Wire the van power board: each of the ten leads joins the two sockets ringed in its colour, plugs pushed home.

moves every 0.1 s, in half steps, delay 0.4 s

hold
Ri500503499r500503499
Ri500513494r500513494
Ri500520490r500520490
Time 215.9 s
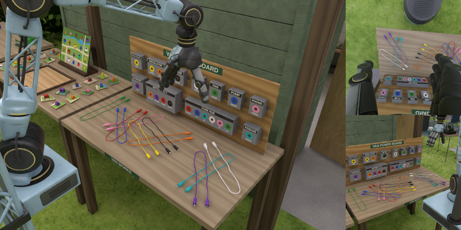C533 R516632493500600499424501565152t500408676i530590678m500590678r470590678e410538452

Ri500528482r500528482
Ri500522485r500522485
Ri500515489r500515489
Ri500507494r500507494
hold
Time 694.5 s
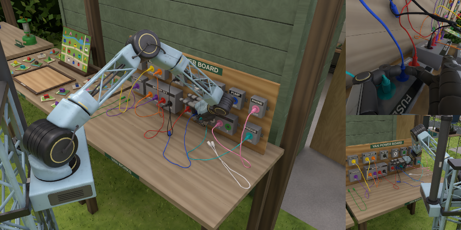C533 R534721589457563565453423544006t500483657i530606672m500512660r470605672e474605533

Rt500521487i500504497m500467475r500505496
R515500516t500512493i500510493m500481487r500510493
Rt500501499i500517487m500499497r500517487
Rt500497501m500506500r500516488
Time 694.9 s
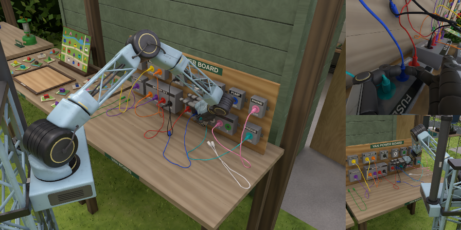C533 R534721589457563565453423544006t500483657i530606672m500512660r470605672e474605533

Rt500496501i500509492m500507500
R500500503i500505495m500507501
R484500482t500497501m500504500r500505496
R466500460m500501500r500504496
R446496435m500499500
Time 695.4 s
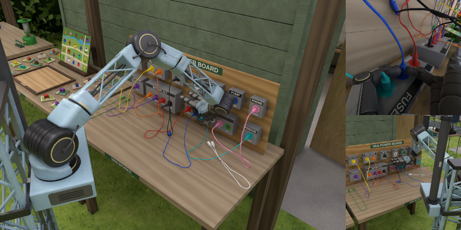C533 R535721590457563565453423544008t500482657i530619662m500514659r470616665e474605534

R435490416t500497500m500501500
R438476402t500496500m500504500
R447462397496494498500
R451458407485480484500
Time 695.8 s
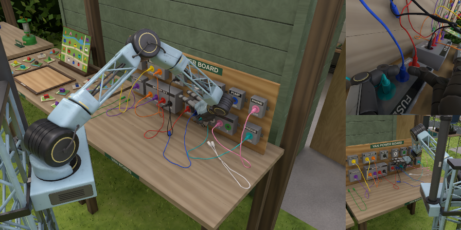C533 R532721587457563565453423543018t500478658i530624657m500520660r470622659e473603533

R448468431476466468500
R447496478471456456500e414432497
R451524520471452451500e421440494
R461536546477450445500e417462510
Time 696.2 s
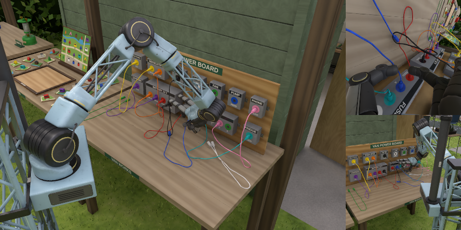C533 R520716568458564564451424543024t500475658i530624657m500522660r470624657e467590528

R465540556483452443500
R468546557488454446500
R472550553492458450500
R479556546497474467500
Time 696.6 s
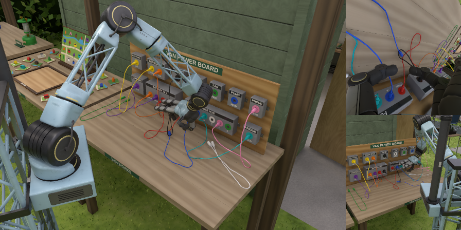C533 R509716561465584540421450536026t500474658i530624657m500524660r470624657e451576526

R484558539499488484500
R495554524
R499540511
R501520504
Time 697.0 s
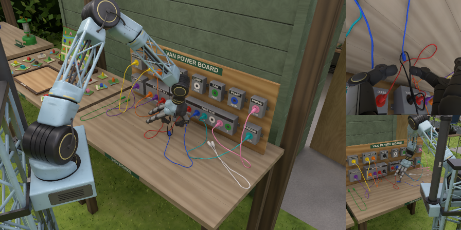C533 R504725572489596525401487508026t500474658i530624657m500524660r470624657e435574533

hold
hold
hold
hold
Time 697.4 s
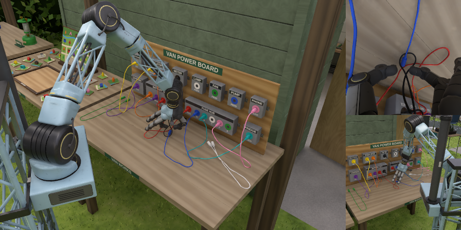C533 R502736577494597524400493503026t500474658i530624657m500524660r470624657e435580539

R492496480496508498500
R486494458493518498500t500504499m500498500
R480492445489526499500t500507500m500495500
R481494441486532499500
R481496452489524499500m500495500
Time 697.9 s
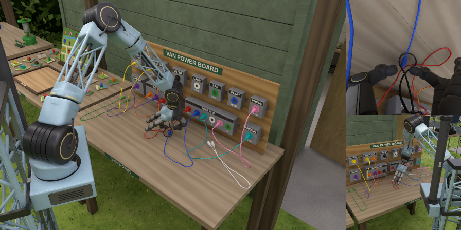C533 R502737578494597524400493503026t500474658i530624657m500524660r470624657e435580539

R486496467492514500500t500501499i500499501m500496498r500499501
R495498480t500508495i500496504m500486492r500495505
R497500494497502500500t500501500i500501500m500499501r500501500
Rt500504497i500498502m500492497r500498502
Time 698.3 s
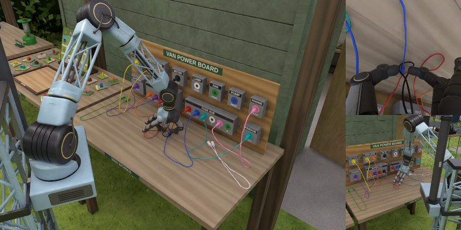C533 R498736567499598518402495521018t500479658i530624657m500520660r470624657e428577538

Rt500497502i500502498m500506504r500502498
R500502500
R500510506m500506503r500503497
R499520511501500501500r500504497
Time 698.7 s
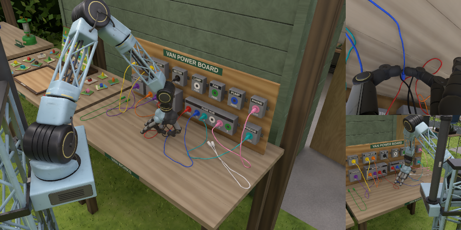C533 R497735563500599514404496527003t500484656i530623659m500511656r470623659e425576538

R498530515
R498536513r500502498
R497532508r500501499
R498526504
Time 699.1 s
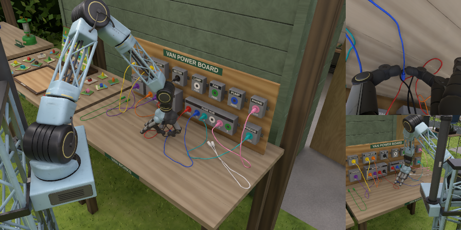C533 R496736563500599514404496528010t500482657i530624657m500516659r470622660e425577539

R500518500
R501512499
R501506499
R500502500
